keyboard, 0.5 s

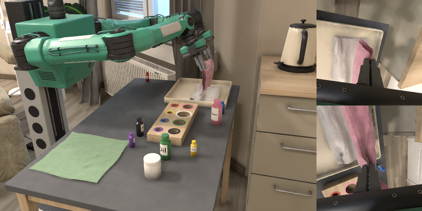R 188 382 1261, 41 90 -13, 86 -43 -27, 3. L 249 381 1455, 40 91 -13, 87 -42 -28, 2. Base. Camera 1355, -1 41 91, 100 4 0

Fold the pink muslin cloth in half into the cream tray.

R> a11 f7 w5 z2 L> a11 f12 w5 x1
